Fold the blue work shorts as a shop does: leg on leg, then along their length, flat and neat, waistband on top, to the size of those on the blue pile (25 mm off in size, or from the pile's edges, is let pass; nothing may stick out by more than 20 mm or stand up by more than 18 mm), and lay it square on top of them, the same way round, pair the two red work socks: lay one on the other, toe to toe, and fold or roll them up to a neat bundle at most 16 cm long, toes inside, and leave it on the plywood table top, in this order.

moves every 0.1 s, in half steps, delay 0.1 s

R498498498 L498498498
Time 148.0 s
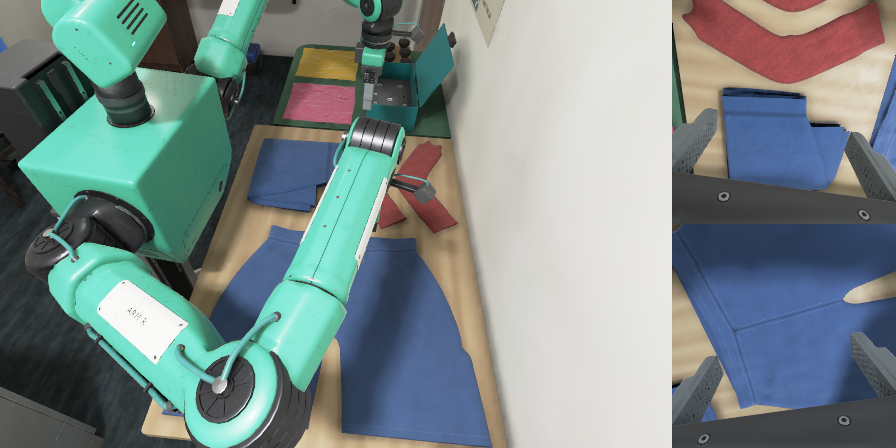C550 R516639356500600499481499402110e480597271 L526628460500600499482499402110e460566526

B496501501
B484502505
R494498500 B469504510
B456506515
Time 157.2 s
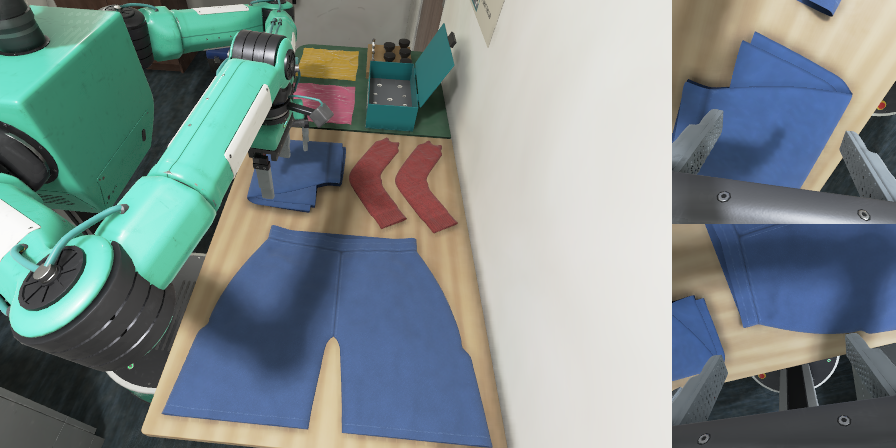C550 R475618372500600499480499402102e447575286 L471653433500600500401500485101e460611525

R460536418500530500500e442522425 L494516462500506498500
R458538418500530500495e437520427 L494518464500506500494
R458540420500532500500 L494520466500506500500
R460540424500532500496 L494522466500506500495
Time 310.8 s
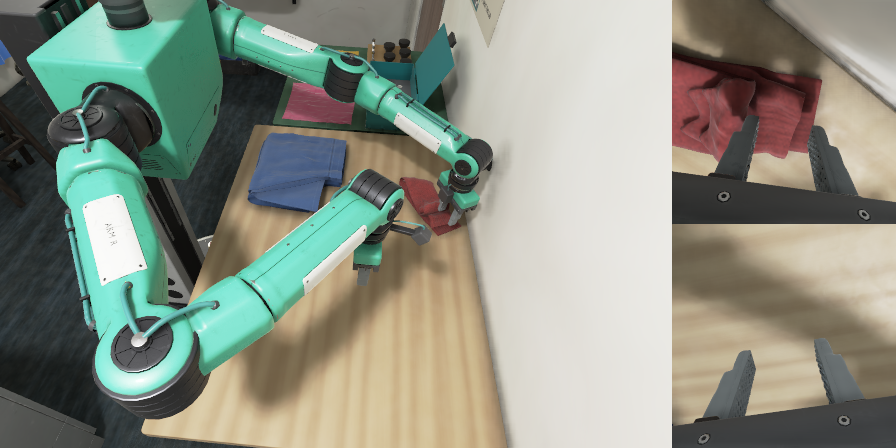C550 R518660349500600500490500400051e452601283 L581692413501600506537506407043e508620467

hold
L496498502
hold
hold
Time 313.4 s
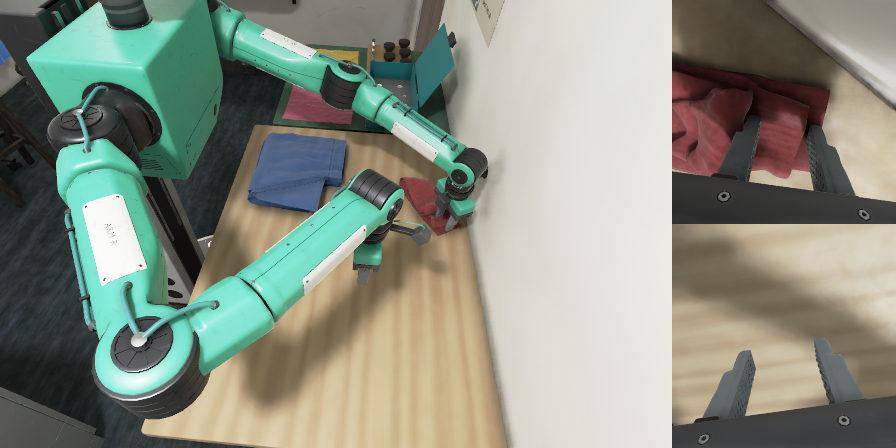C550 R518659349500600500490500400051e452601283 L581699414501600506537506407040e507624465

L494504502
L496504504
L496506504500502500500
hold
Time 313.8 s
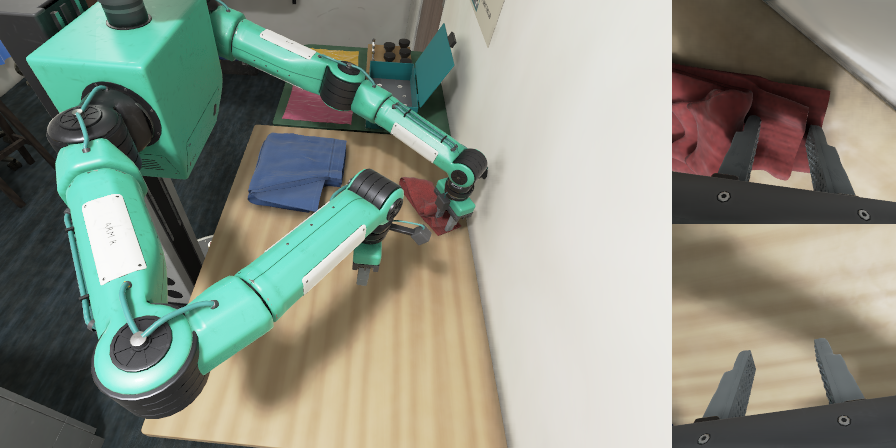C550 R518659349500600500490500400051e452601283 L581699414501600506537505407040e507624464

L494504504
hold
hold
hold
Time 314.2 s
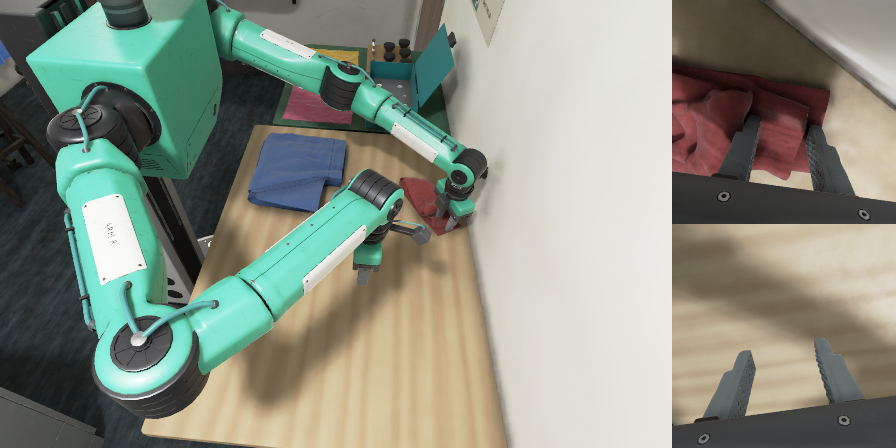C550 R518659349500600500490500400051e452601283 L581699414501600506536505407040e507624464

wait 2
L494504504500500500496
L494502506
L492502508500500500495
L492504508
L492504508502500500494
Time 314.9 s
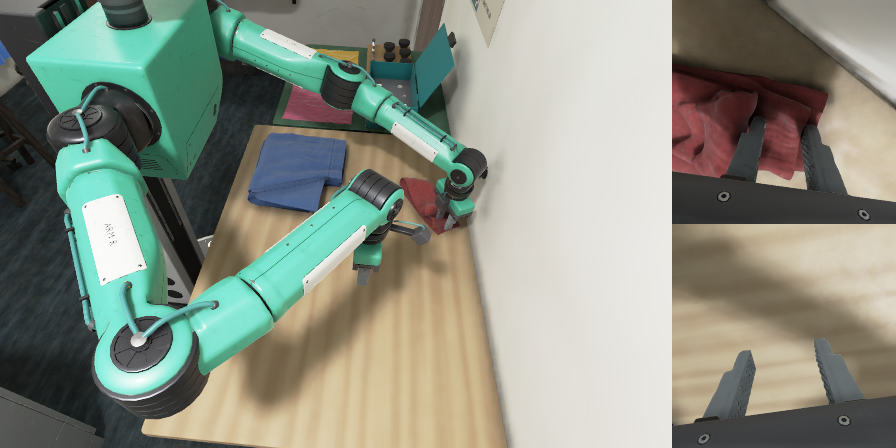C550 R518660349500600500490500400051e452601283 L581699414501600506536505407031e507624466

L492504510
L494502510502500500497
L494504510
L494504510502500500496
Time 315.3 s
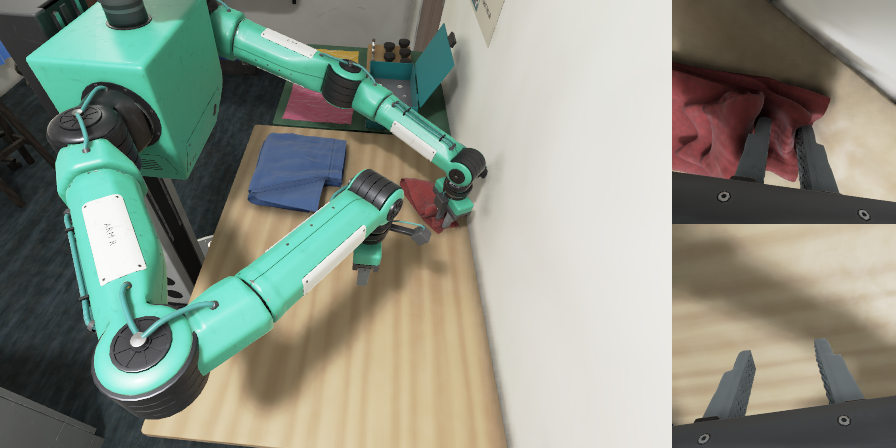C550 R518659349500600500490500400051e452601283 L581699415501600507536506407023e508624468

L494504510
L494504510502500500496
L494504510
L494504510502500500495
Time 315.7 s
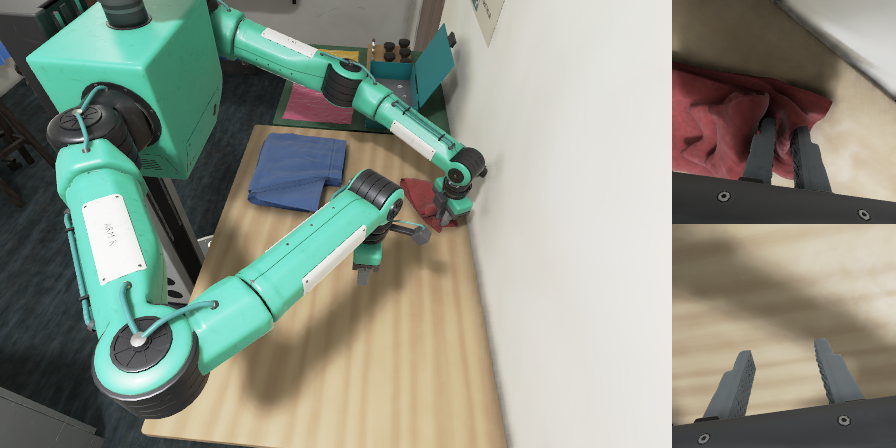C550 R518659349500600500490500400051e452601283 L580699416501600508536507407015e508624469

L494504510
L494504510502498500495
L495504512502498500495
hold
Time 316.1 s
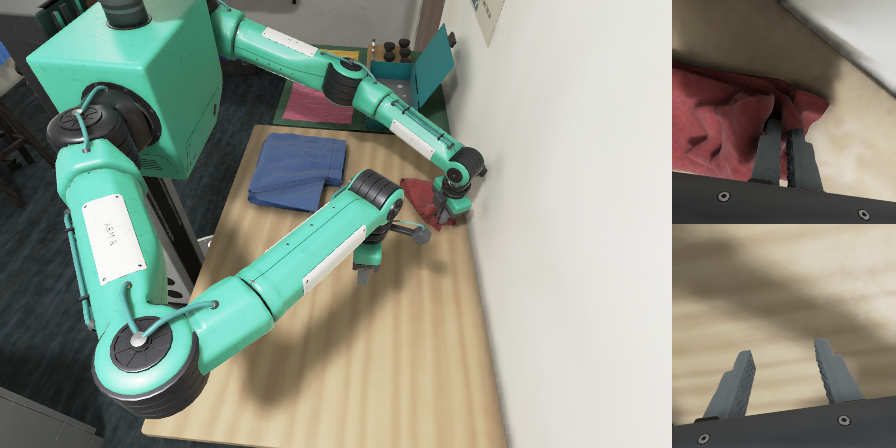C550 R518659349500600500490500400051e452601283 L580699417501600509537508407007e508624470

L494504508
hold
hold
hold
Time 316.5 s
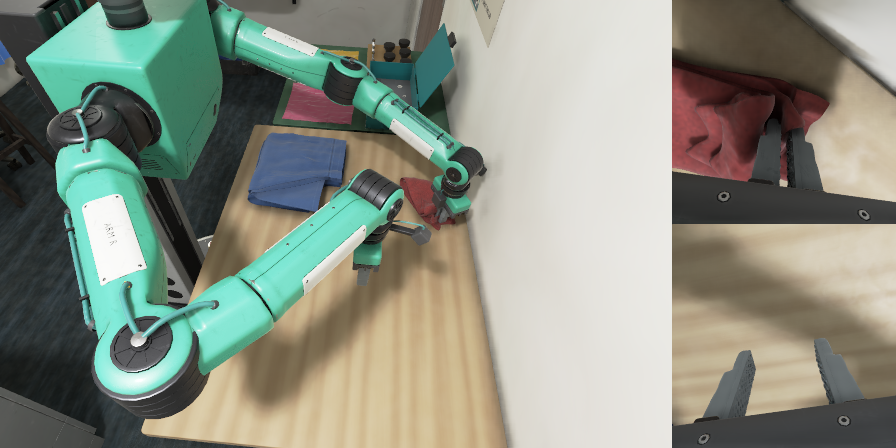C550 R518659349500600500490500400051e452601283 L580699417502600509537508407007e508624471

hold
L496498504498500500500
L496498506
L494494508496500502500
L494486506492500502500
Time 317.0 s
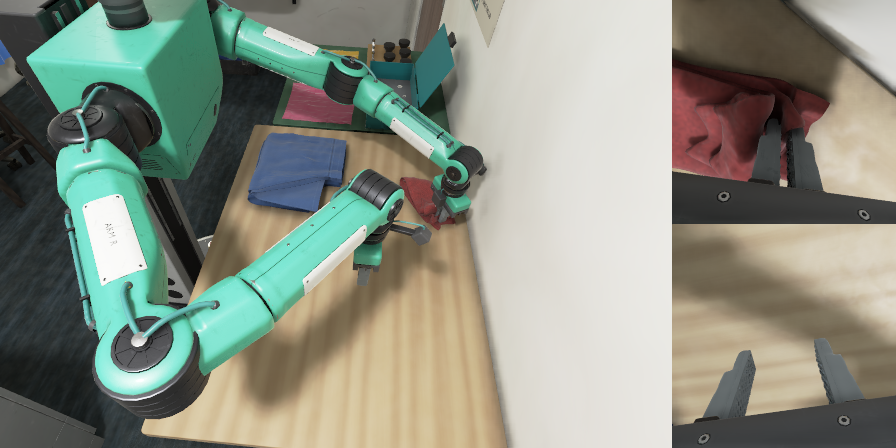C550 R518660349500600500490500400051e452601283 L580699418501600508537507407007e509624472

L494478508490500500500
L494474508488500501500
L494474510486500499500
L495476512486502497500
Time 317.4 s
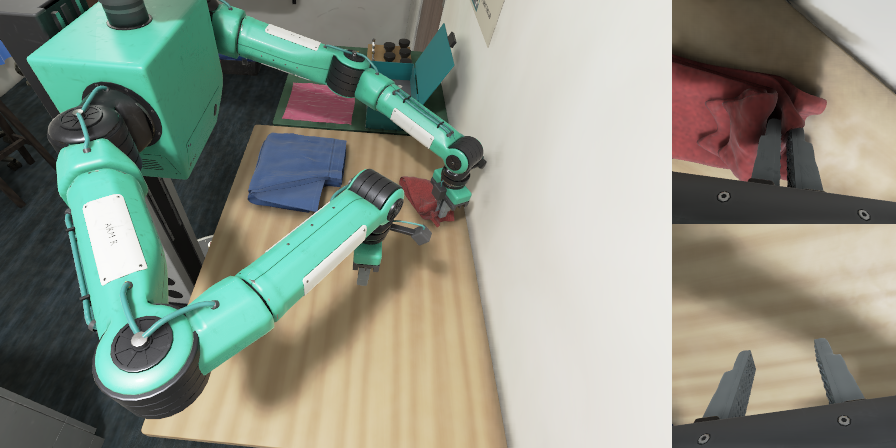C550 R518659349500600500490500400051e452601283 L579694419501600500537500407007e511624482

L493478514486502497500
L493478512486502497500
L491480514486502495500
L491482514486502495500
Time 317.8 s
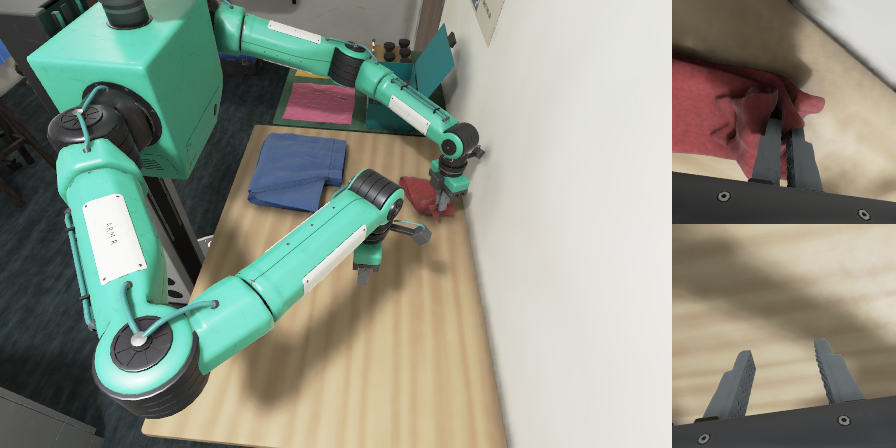C550 R518659349500600500490500400051e452601283 L578690421504599490535489407006e511624494

L491484516488500495500
L493486516488500495500
L493488516486502495500
L493488516486502497500
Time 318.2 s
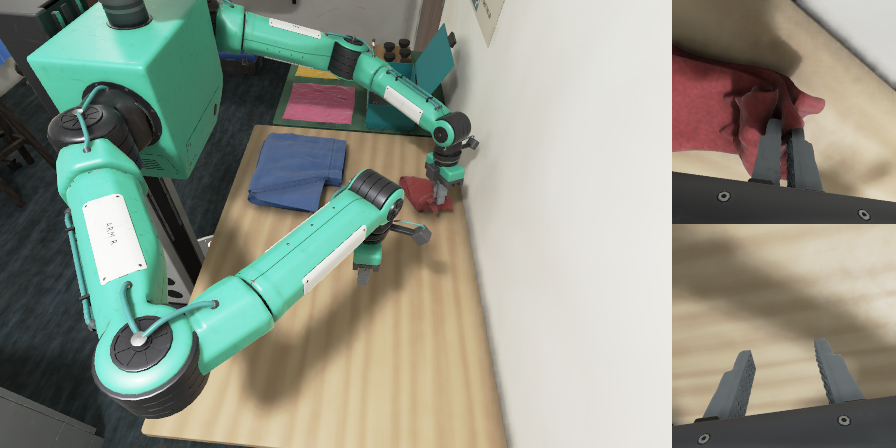C550 R518659349500600500490500400051e452601283 L577688424507598482534481408006e511625502

L491488518486502497500
L491490518486502495500e492506540
L491492518486502495500e492502540
L491492518486500495500e490508539
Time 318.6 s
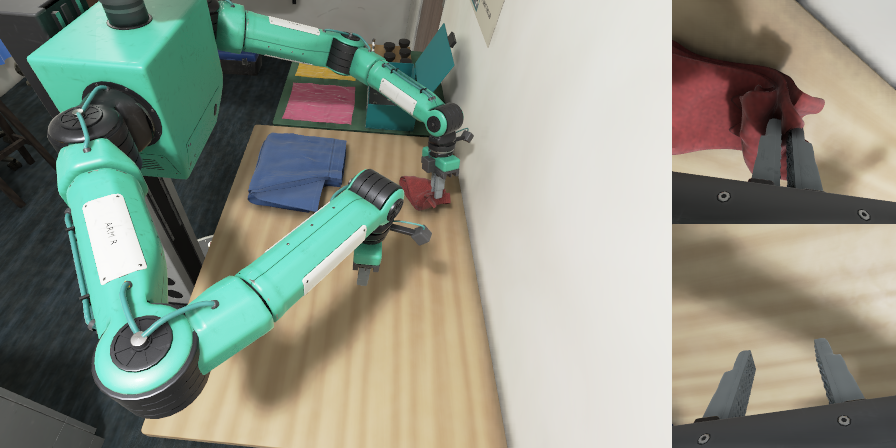C550 R518659349500600500490500400051e452601283 L576686427510595472532470410006e509627512

L491494518486500497500
L493496520488502497500
L493498518488502495500
L491498518486502495500
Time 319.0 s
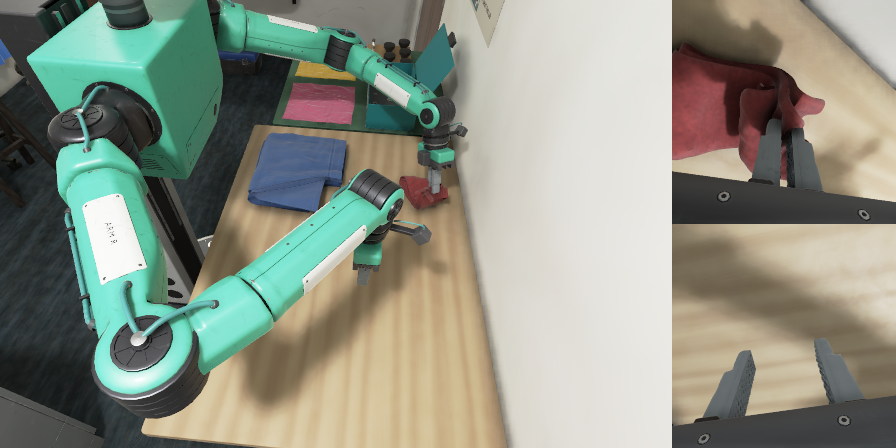C550 R518659349500600500490500400051e452601283 L574685432513592462530460413006e505629523

L491502518486502495500
L491504520486502497500
L491504518486502497500
L491506518486502495490
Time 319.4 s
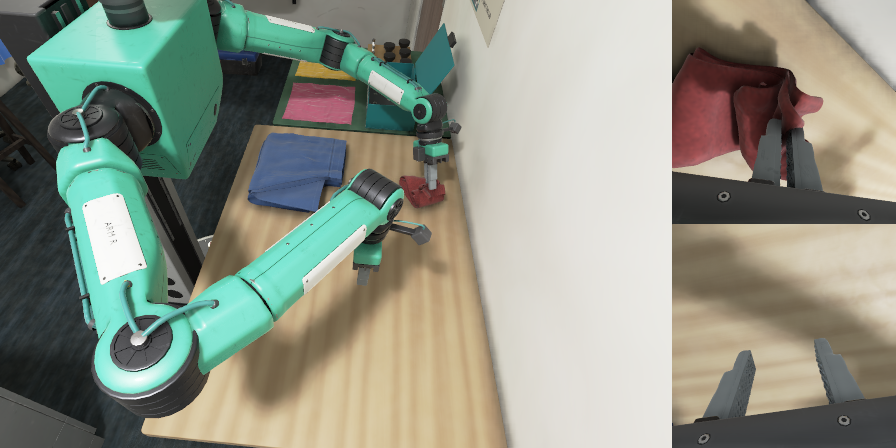C550 R518659349500600500490500400051e452601283 L573686435515587453528450418006e501633531

L493508518488502495500
L491508520488502495500
L491510518486502495500
L493514520486500497500
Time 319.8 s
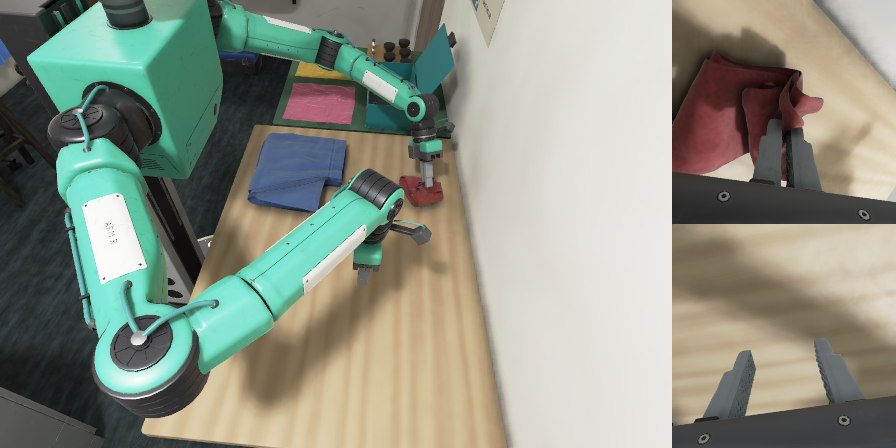C550 R518659349500600500490500400051e452601283 L571689439517582445525442422005e497637537

L495512516488500497500
L493512514492500496500
L494508508494502498500
L496504506496502498500
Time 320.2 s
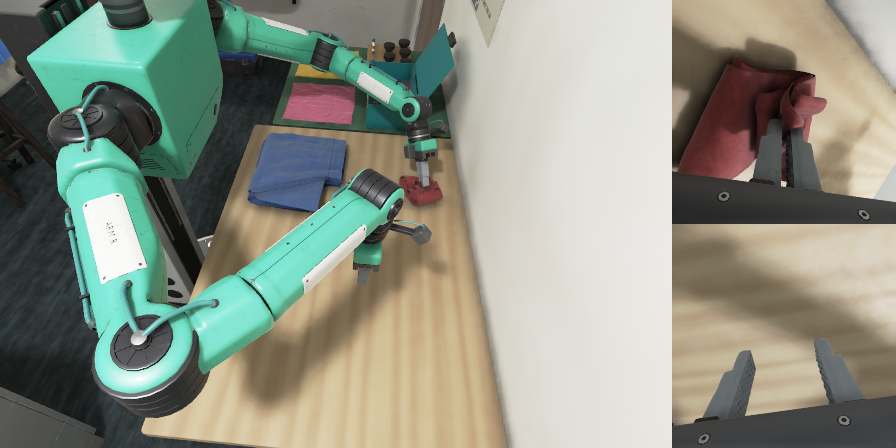C550 R518659349500600500490500400051e452601283 L570691442519578440523437426005e494640540

hold
hold
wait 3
L500500498
hold
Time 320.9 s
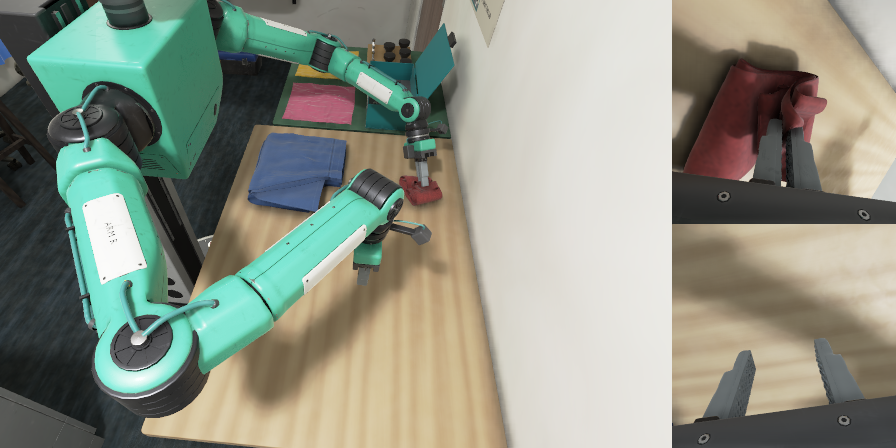C550 R518659349500600500490500400051e452601283 L570692442519577439523436427005e493641541

hold
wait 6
L498496502498500500500
L496496504496498498500
L494496508496498498500
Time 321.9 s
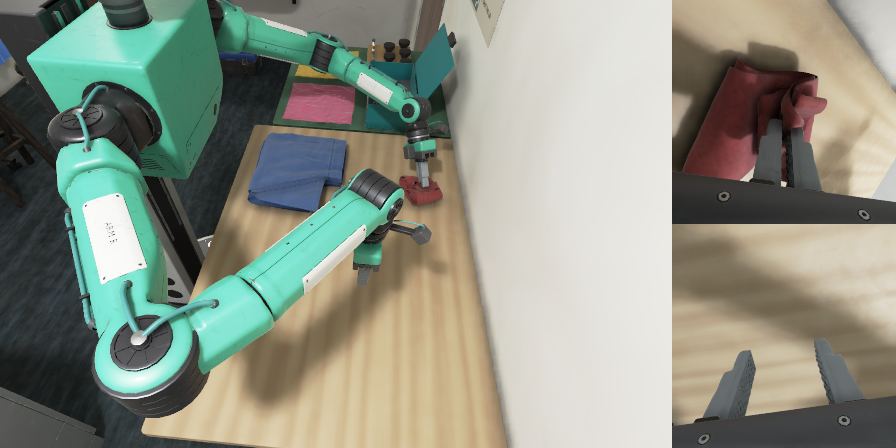C550 R518659349500600500490500400051e452601283 L571692442519577438523436427005e493641540

L492496510496500498500
L492494510496500498500
L492496508494500498500
L494496510494500498500
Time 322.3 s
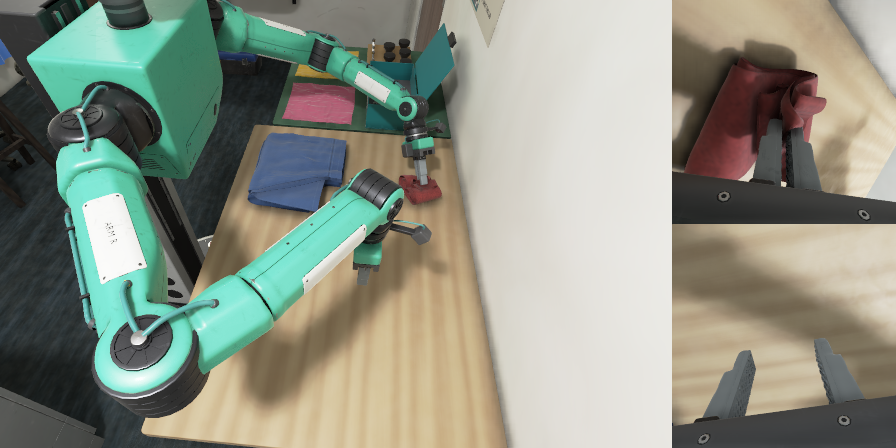C550 R518659349500600500490500400051e452601283 L569691444520574436522433429005e490642544

L495500512496500498500
L493502512496500498500
L490502510496500498500
L492502510496500498500
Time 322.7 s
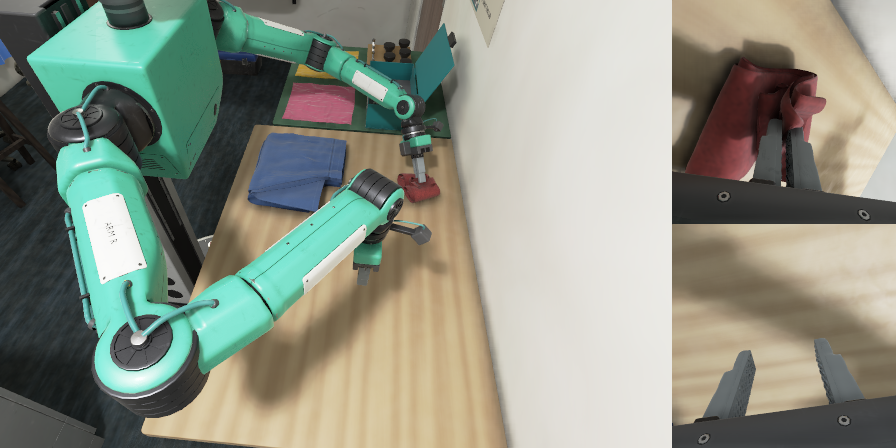C550 R518659349500600500490500400051e452601283 L569691446521572434522431431005e489643546

L494500508
L496500506498500500500
hold
L498500502
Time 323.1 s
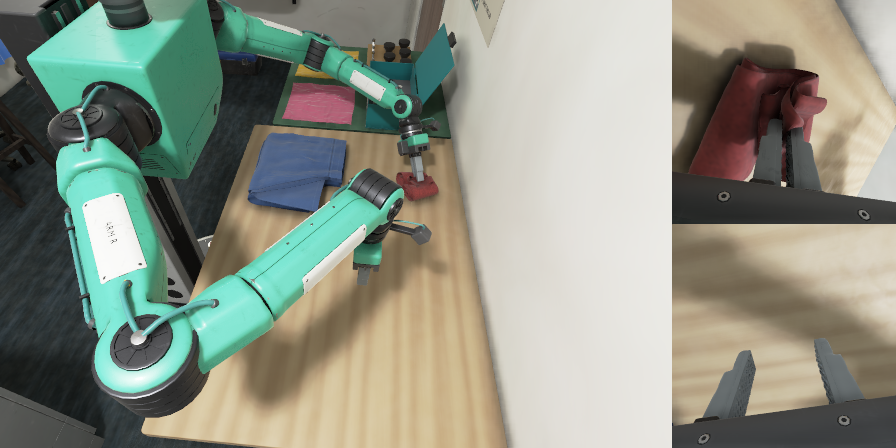C550 R518659349500600500490500400051e452601283 L568692448521571433521429432005e487643547

hold
hold
L498498500500500500510
L498496498500500500508
L498494496500500498505
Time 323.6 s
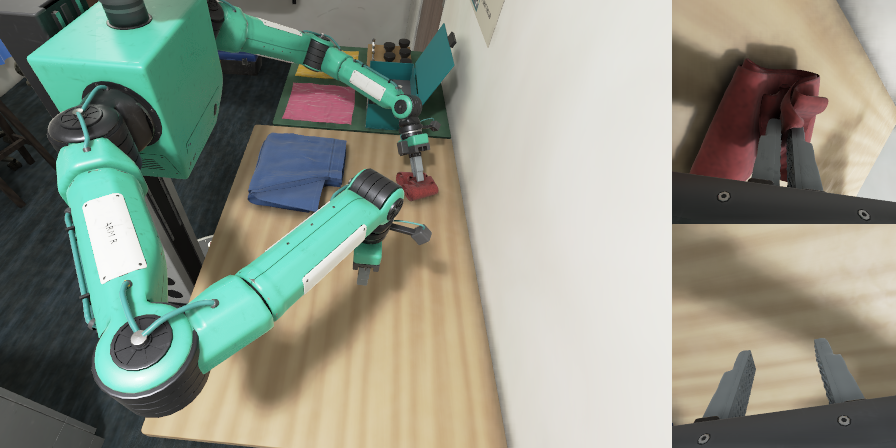C550 R518659349500600500490500400051e452601283 L568692448521571433522429433015e487643547

L500492496
L500494498
L498494502
L496492506
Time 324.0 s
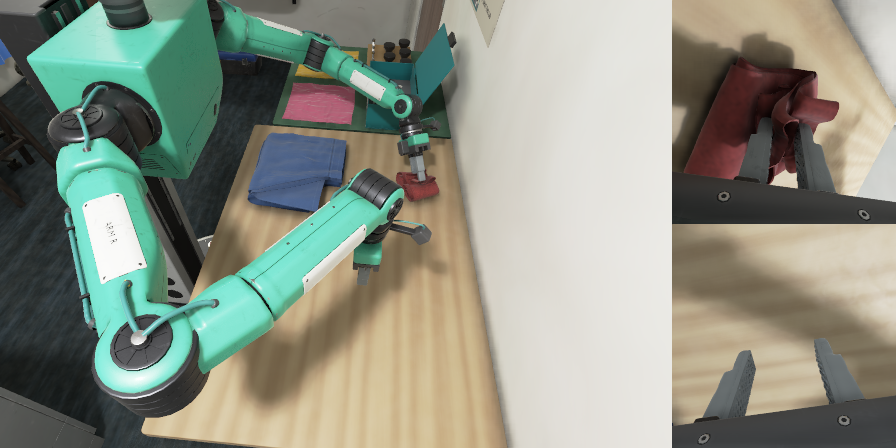C550 R518659349500600500490500400051e452601283 L568691447522571433521429433020e487643547

L494490510
L493488514
L491486518e497490512
L491484518e497488514
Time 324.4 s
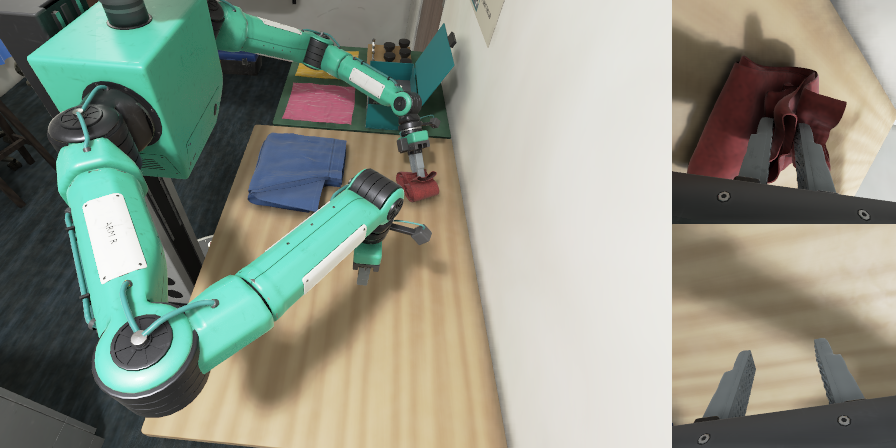C550 R518659349500600500490500400051e452601283 L567690449522571433521429433020e486642549

L493484520e497490512
L493482518
L493480516
L493480512
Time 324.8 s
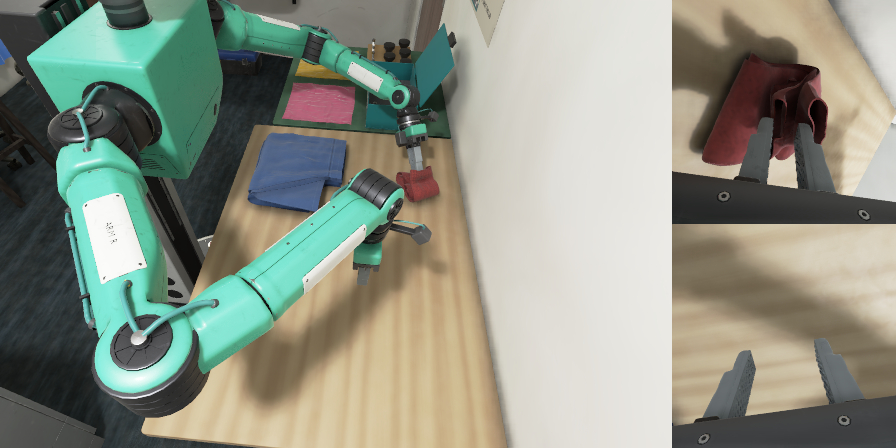C550 R518659349500600500490500400051e452601283 L566687453522571433521429433020e485640553

L496482508
L498486504
hold
hold
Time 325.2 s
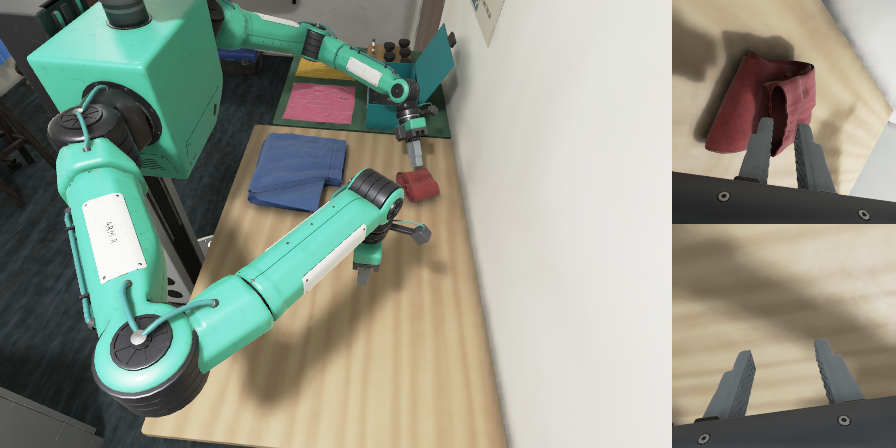C550 R518659349500600500490500400051e452601283 L566683455522571433521429433020e484639554

hold
hold
hold
hold
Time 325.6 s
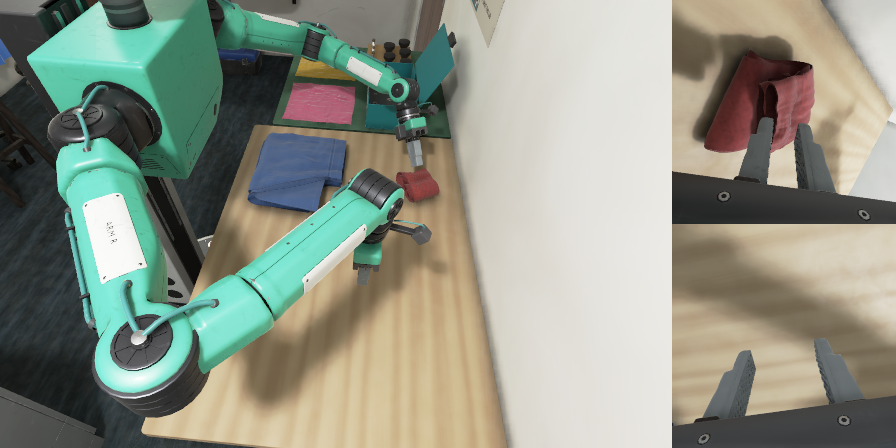C550 R518659349500600500490500400051e452601283 L566683455522571433521429433020e484638554

hold
hold
hold
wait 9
L498496500502500502500
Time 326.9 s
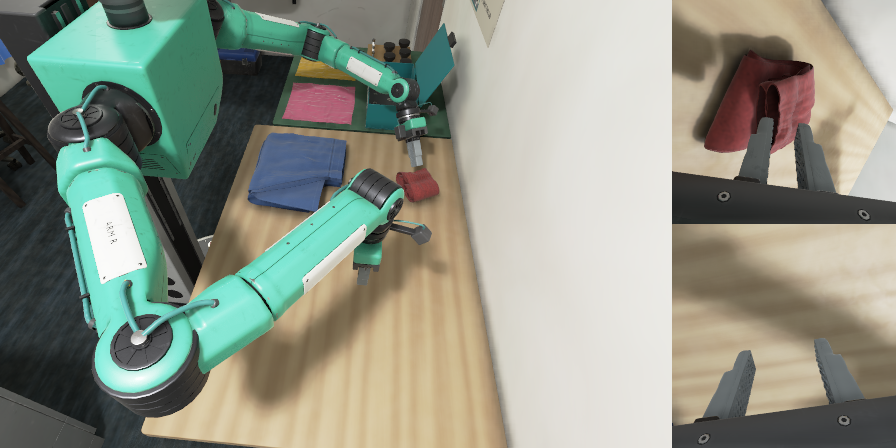C550 R518659349500600500490500400051e452601283 L566683455522571433521429433020e484639554

L498494498504500502503
L498492496508500504500
L500492492512500503504
L502490490516500505500
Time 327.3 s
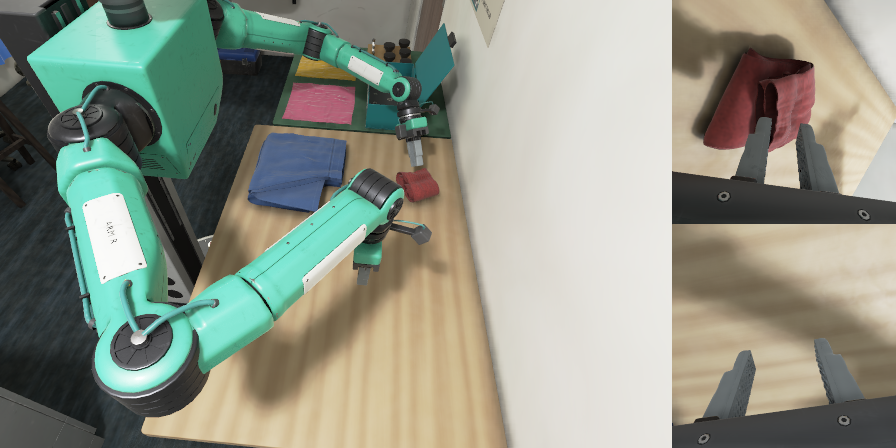C550 R518659349500600500490500400051e452601283 L566682454520574436523433430026e486637554

L501490488518500507503
L501494488520500507500
L501498488520500507500
L501500486522500507500
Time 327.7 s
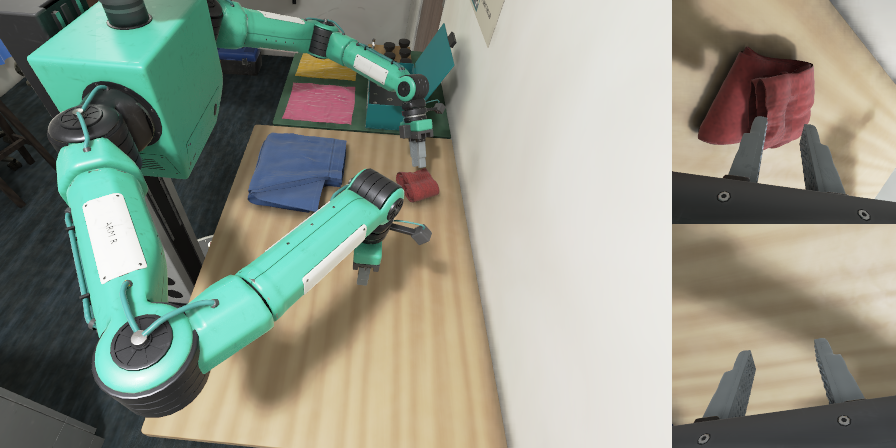C550 R518659349500600500490500400051e452601283 L566681451516584448526445420029e493633547

L503500486522500507505
L503504488520500507500
L503504488520500505500
L501504488520500505500
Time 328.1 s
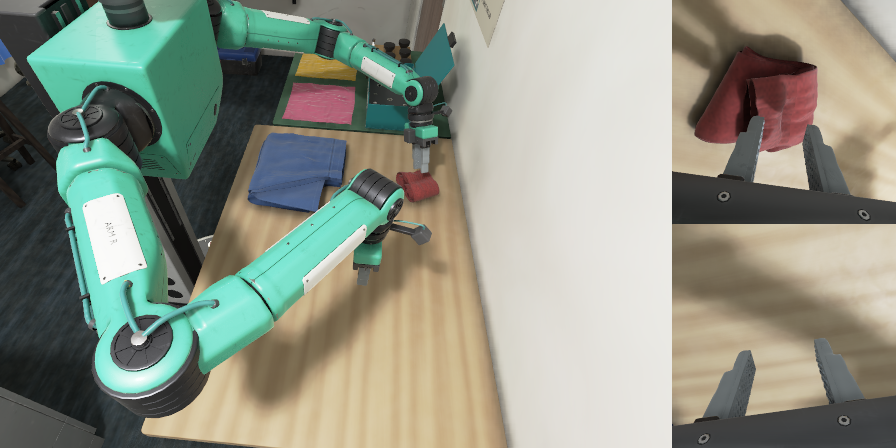C550 R518659349500600500490500400051e452601283 L567682448512591461528460413034e499629539

L502506490520500507500
L502514494518500507500
L500518496516500503500e518492465
L500516498510500502500e513494475
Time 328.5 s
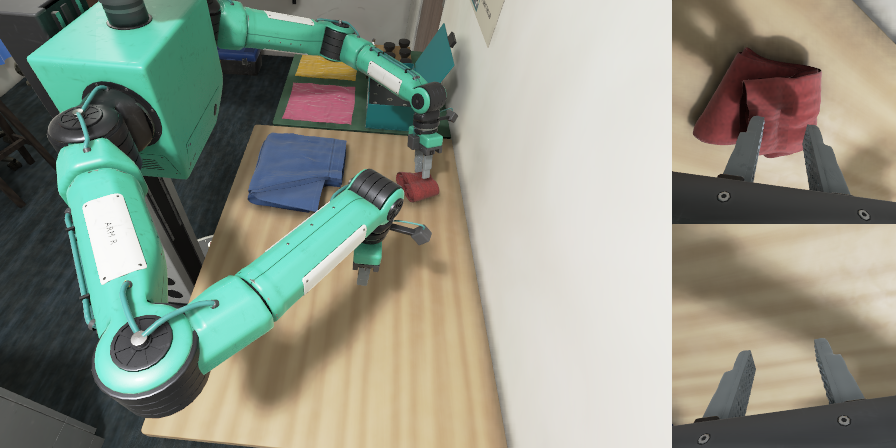C550 R518659349500600500490500400051e452601283 L568685446508596473529472409034e502627533

L500508498506500502500
L498506500
hold
hold
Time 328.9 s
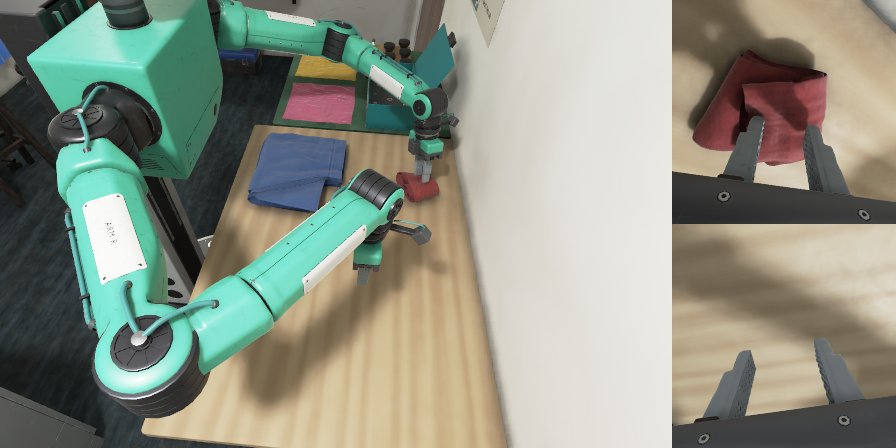C550 R518659349500600500490500400051e452601283 L568687446507597477530476408034e504627530

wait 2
L498502502
L498508502
L498510502
L498510500
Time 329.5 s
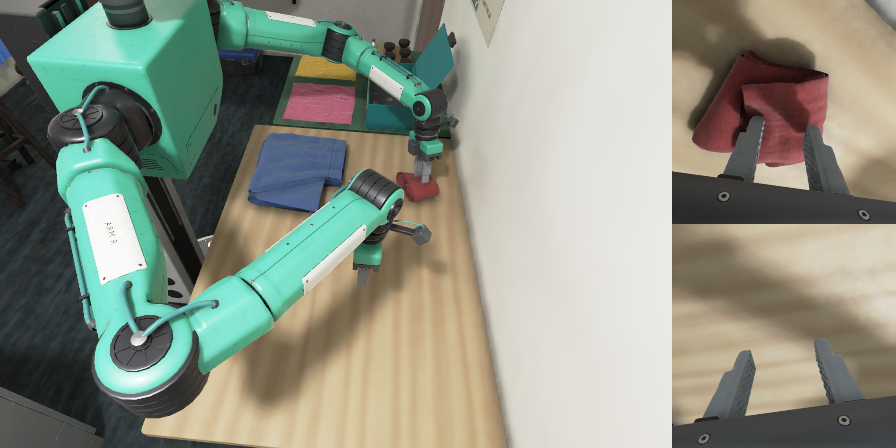C550 R518659349500600500490500400051e452601283 L568688446507597477530476408034e504627530

L498510500
L498510500
L498508502
L498510502
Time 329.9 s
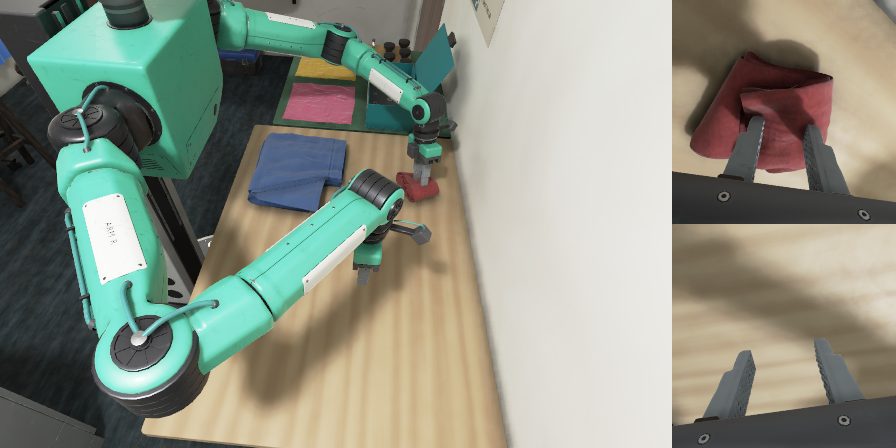C550 R518659349500600500490500400051e452601283 L568691446507597477529476408034e503629529

L498508502
L498506502
L498506502
L498506500
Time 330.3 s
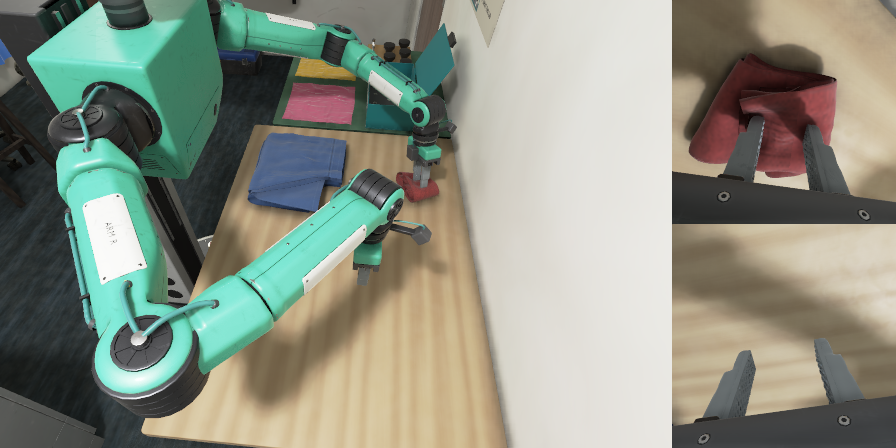C550 R518659349500600500490500400051e452601283 L568692446507597477530476408034e503629529

L498506500
L498506500
L498506502
L498504502
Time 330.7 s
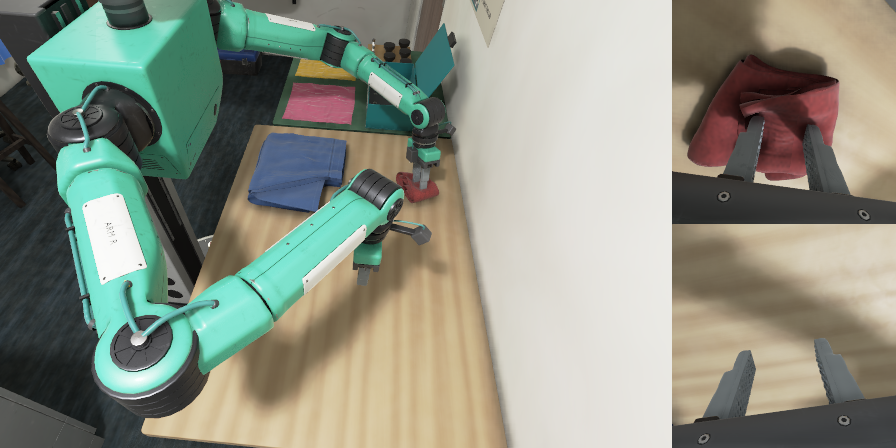C550 R518659349500600500490500400051e452601283 L568694446507597477529476408034e503630529

hold
hold
L500500500
hold
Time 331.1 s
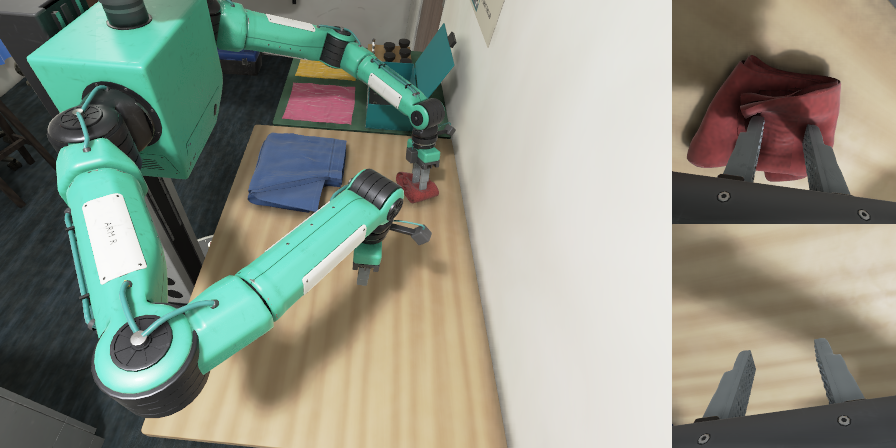C550 R518659349500600500490500400051e452601283 L568695446507597477529476408034e503630529

hold
L498500502
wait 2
L498496500
L498490500
L498480502
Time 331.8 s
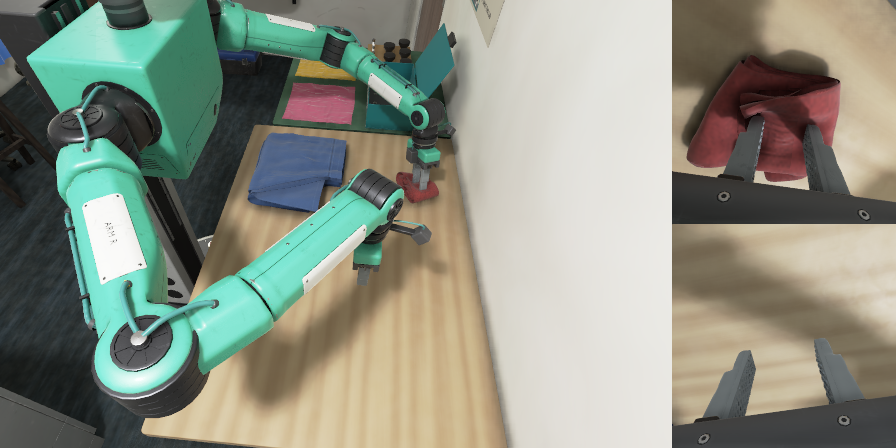C550 R518659349500600500490500400051e452601283 L568694446507597477529476408034e503630529

L498472502500500498503
L498464502
L496460502500502500504
L494456506502504500500
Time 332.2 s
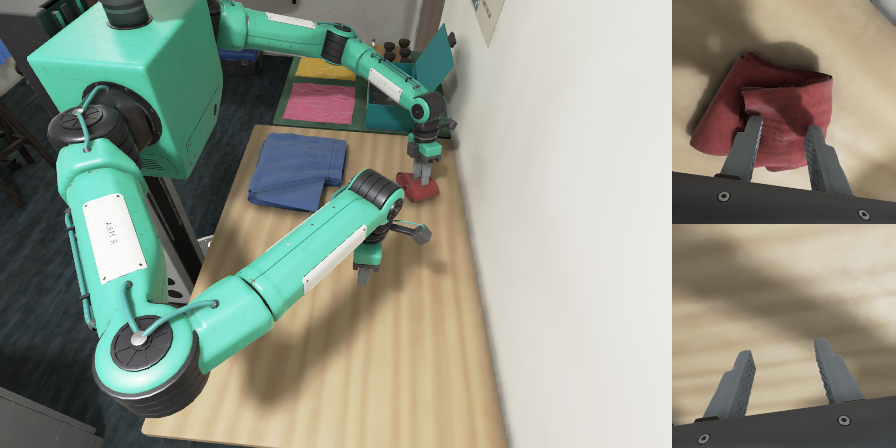C550 R518659349500600500490500400051e452601283 L568687446507597477529476407040e503627530

L490456510504506500504e504474506
L485458517504506502500e502476510
L481462521504506502503e499478516
L481466523502506502500
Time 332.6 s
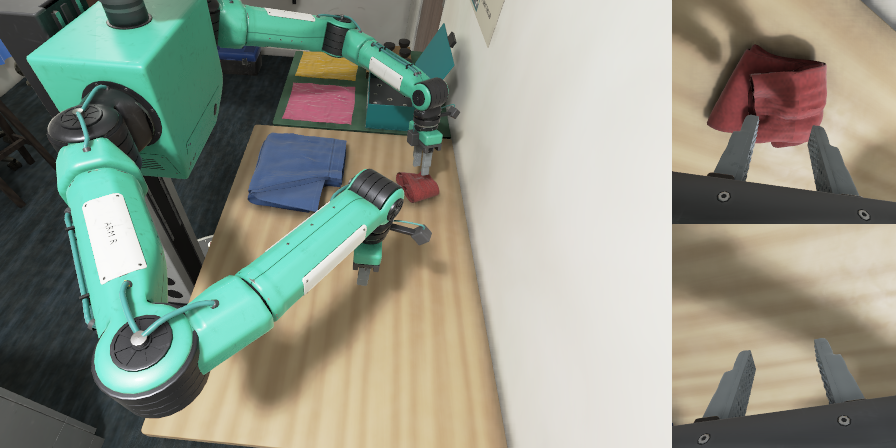C550 R518660349500600500490500400051e452601283 L566680448506598479526478406046e504623532

L481468523502506502503
L481470527504506502500
L479474531504508500500
L481480531504506500500
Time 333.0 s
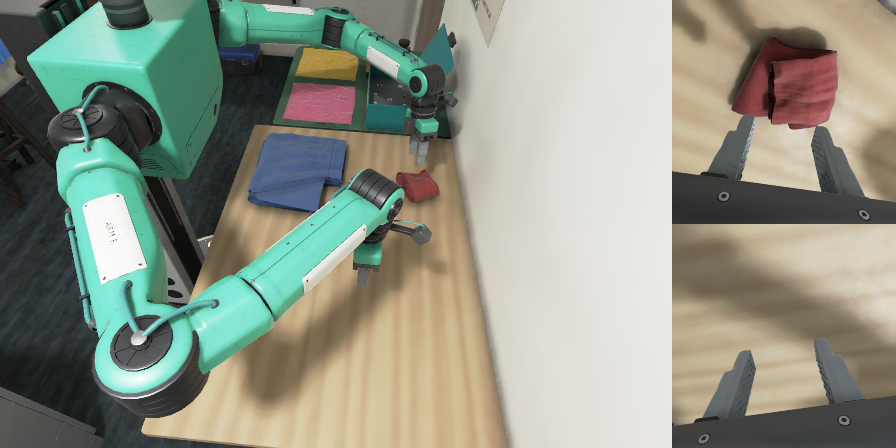C550 R518659349500600500490500400051e452601283 L563673453504598481521481404050e502620537

L483484527502506502500
L489490521502504502500
L493494514502502500503
hold
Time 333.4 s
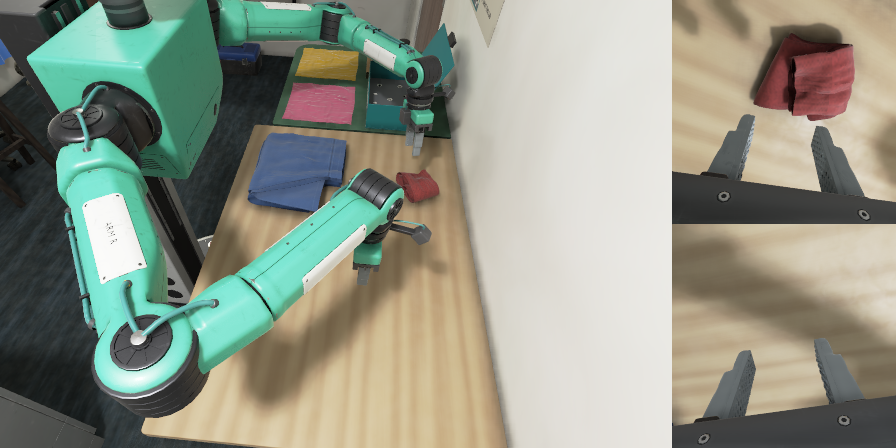C550 R518659349500600500490500400051e452601283 L560671459503598483518482403051e500618542

hold
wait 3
L496496506500502500500
L493494514
L487488529502504500500
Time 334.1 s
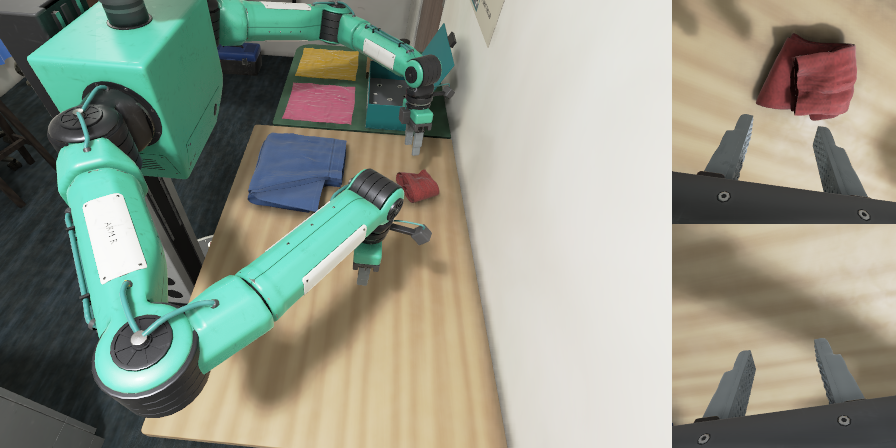C550 R518659349500600500490500400051e452601283 L560671459503599483517483403053e500618542

L484486541504506500500
L480480551506510502500
L479478559506512502500e480482535
L477478563506510500500e478480537
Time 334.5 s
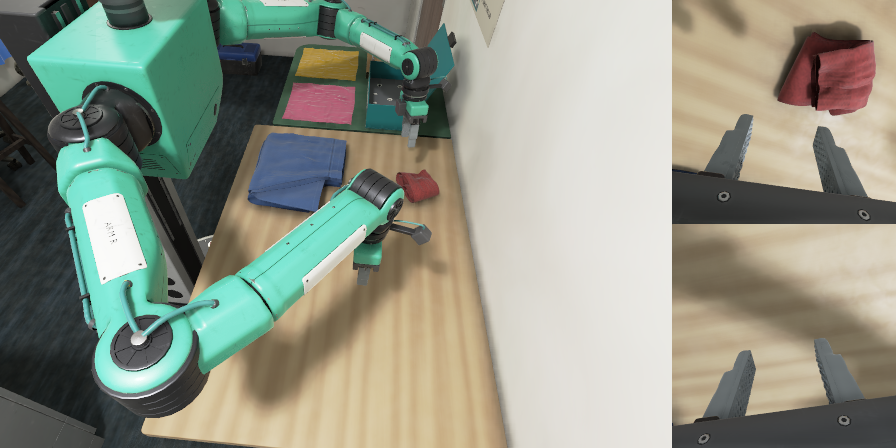C550 R518659349500600500490500400051e452601283 L556667468502599486512486402053e496615550

L475478565508510500500e474484539
L475478565508512502500e474484537
L475476565508512502500
L477478563508512502500
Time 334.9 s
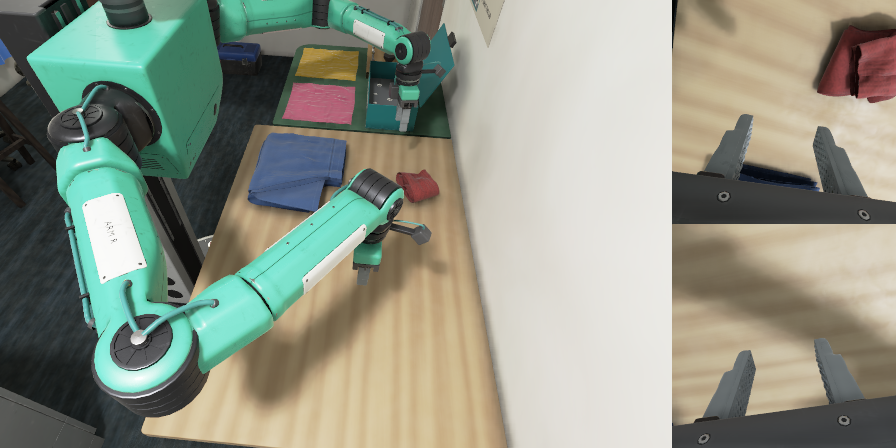C550 R518659349500600500490500400051e452601283 L553664480501600490505490401053e491612557

L477478563508510502500
L477476565506510500500
L477478563506512500500
L479480555506510502500
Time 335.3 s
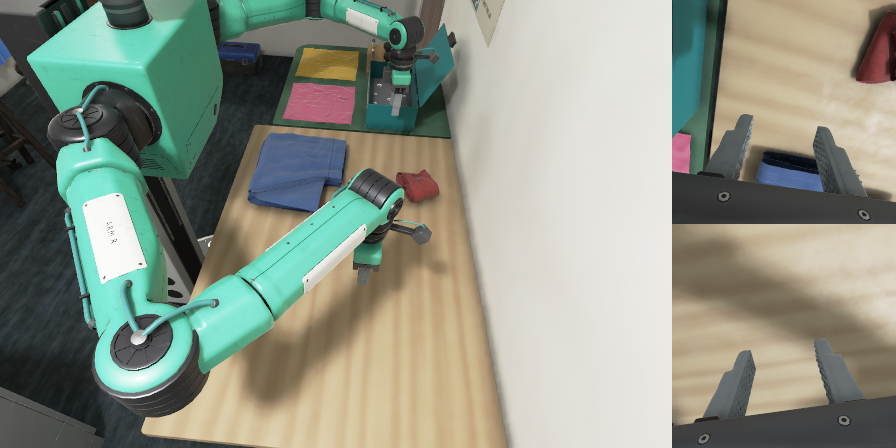C550 R518659349500600500490500400051e452601283 L548658496500600496496496400053e482609567

L482484543506508502500
L487488531
L491492518502504500500
L494494510
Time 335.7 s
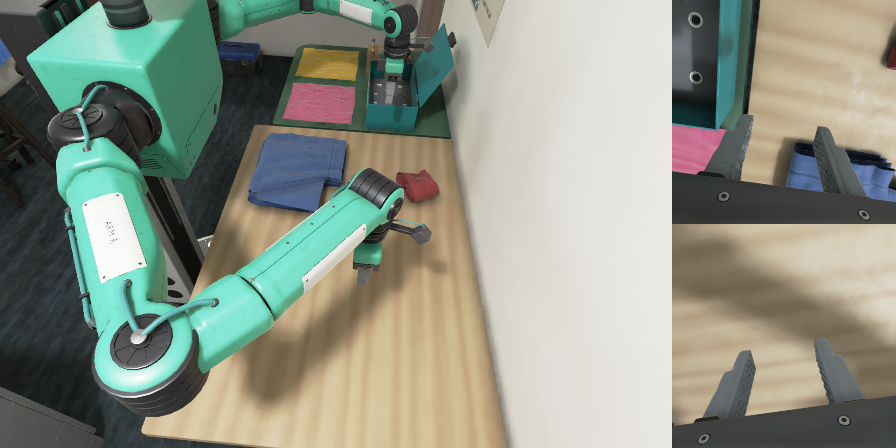C550 R518659349500600500490500400051e452601283 L545656504500600499491499400053e479608570

hold
hold
hold
hold
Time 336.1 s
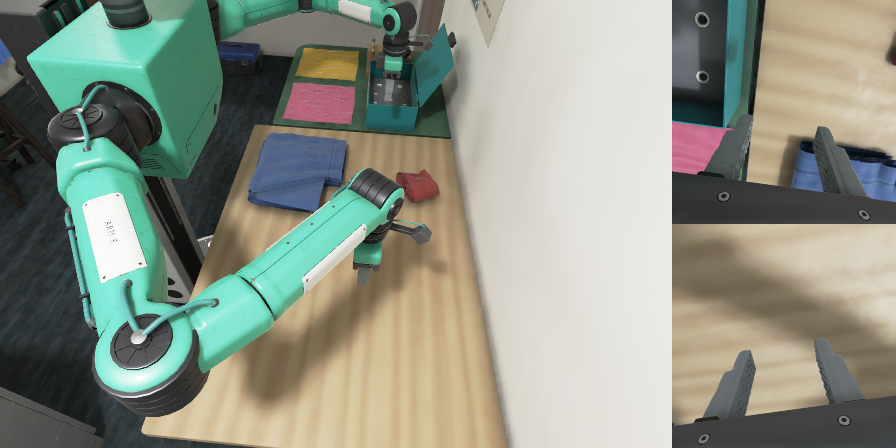C550 R518659349500600500490500400051e452601283 L545655505500600499490499401053e478607571

hold
hold
hold
hold
